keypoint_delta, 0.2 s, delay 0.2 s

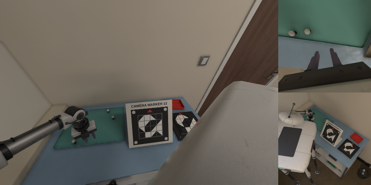R -298 564 285, 0 100 0, 88 0 48, 35. Base. Head -40 37. Camera 663, 0 60 80, 100 0 0

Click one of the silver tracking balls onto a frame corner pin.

R391526512502500495496500505
